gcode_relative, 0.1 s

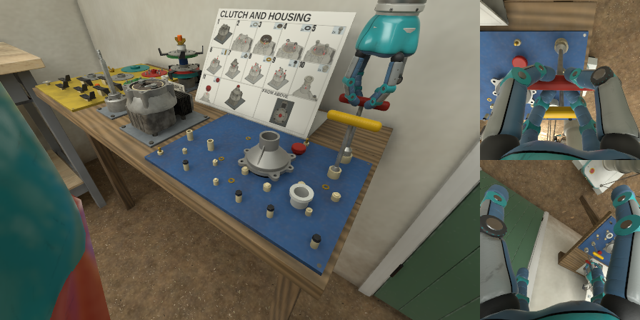R 383 -249 1301, 0 0 -100, 0 100 0, 126, tips 0 -73 123, 72 0 123, 0 72 123, -72 0 123. L 551 181 946, 0 0 -100, 81 -59 0, 18, tips 0 16 122, 16 0 122, 0 -16 123, -15 0 122. Base. Head 47 37. Camera 135 64 1090, 54 58 -61, 73 -68 0

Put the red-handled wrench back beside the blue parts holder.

T2 G91 G1 X1.0 Y-0.9 Z-1.3 A0.0 B0.0 C0.0 S3.2
